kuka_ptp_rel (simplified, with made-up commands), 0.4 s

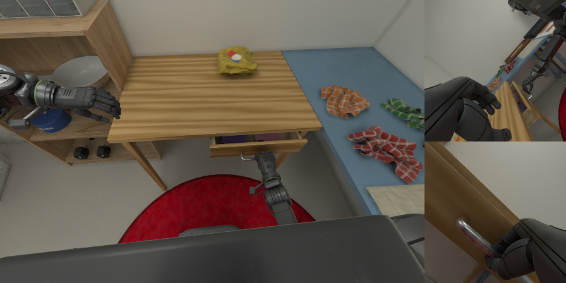R joints -27 4 3 105 154 0 -148, 427 -236 691, 66 -2 -75, 75 -2 66, 0, tips 13 37 103, 17 42 105, 4 39 103, -10 40 100, -23 51 91. L joints 72 75 -74 99 -34 66 96, 451 245 982, 8 -43 -90, 5 90 -43, 31, tips 13 -18 104, 18 -61 105, 3 -61 105, -11 -61 102, -23 -63 91. Torso joints 671. Base. Head -6 57. Camera 120 -6 1332, 54 -5 -84, -10 -100 0

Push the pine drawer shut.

R: PTP_REL {A1 1.77, A2 0.41, A3 -0.41, A4 -1.14, A5 -0.34, A6 0.72, A7 0.61}
L: GRIP(30.4)
